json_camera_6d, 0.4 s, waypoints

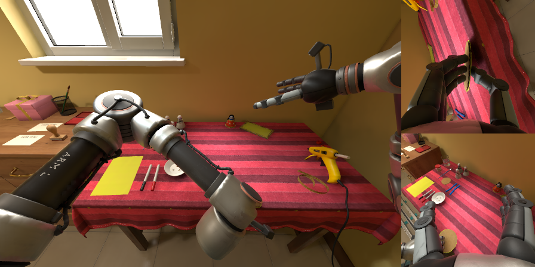R 219 -111 418, -56 1 83, 74 -43 51, 126, tips 0 -75 145, 23 74 147, 0 74 147, -23 74 147. L 154 230 473, 50 17 85, -42 91 7, 1, tips 0 9 143, 23 -9 145, 0 -9 145, -23 -9 145. Base. Camera 521, 0 -80 -59
{"right": {"position": [0.219, -0.111, 0.418], "rotation": [-0.360, -0.902, -0.239, 0.745, -0.432, 0.508], "gripper": 0.126, "thumb": [0.000, -0.075, 0.145], "index": [0.023, 0.074, 0.147], "middle": [0.000, 0.074, 0.147], "ring": [-0.023, 0.074, 0.147]}, "left": {"position": [0.154, 0.230, 0.473], "rotation": [0.758, 0.387, -0.525, -0.417, 0.907, 0.066], "gripper": 0.001, "thumb": [0.000, 0.009, 0.143], "index": [0.023, -0.009, 0.145], "middle": [0.000, -0.009, 0.145], "ring": [-0.023, -0.009, 0.145]}, "base": [0.000, 0.000, 0.000]}

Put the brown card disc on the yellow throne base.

{"right": {"position": [0.219, -0.111, 0.419], "rotation": [-0.361, -0.902, -0.238, 0.745, -0.432, 0.508], "gripper": 0.126, "thumb": [0.000, -0.075, 0.145], "index": [0.023, 0.074, 0.147], "middle": [0.000, 0.074, 0.147], "ring": [-0.023, 0.074, 0.147]}, "left": {"position": [0.149, 0.143, 0.492], "rotation": [0.794, 0.362, -0.489, -0.389, 0.920, 0.048], "gripper": 0.000, "thumb": [0.000, 0.002, 0.139], "index": [0.023, -0.003, 0.143], "middle": [0.000, -0.004, 0.143], "ring": [-0.023, -0.004, 0.143]}, "base": [0.000, 0.000, 0.000]}
